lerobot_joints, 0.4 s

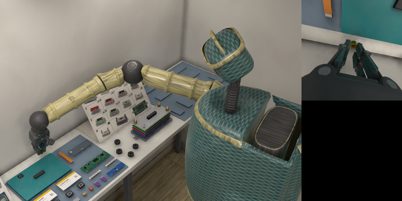R joints 98 -8 68 61 89 72 -96, 876 276 58, 31 -8 -95, 24 97 0, 18. Torso joints 645. Base. Camera -268 1083 1306, 43 -68 -59, -85 -53 1
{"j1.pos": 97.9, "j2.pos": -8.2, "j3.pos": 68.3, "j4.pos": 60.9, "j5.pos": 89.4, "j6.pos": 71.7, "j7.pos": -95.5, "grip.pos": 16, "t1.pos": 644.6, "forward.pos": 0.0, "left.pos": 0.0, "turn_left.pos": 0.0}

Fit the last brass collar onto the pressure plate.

{"j1.pos": 102.8, "j2.pos": 0.0, "j3.pos": 67.0, "j4.pos": 78.3, "j5.pos": 89.9, "j6.pos": 75.4, "j7.pos": -73.0, "grip.pos": 7, "t1.pos": 644.6, "forward.pos": 0.0, "left.pos": 0.0, "turn_left.pos": 0.0}
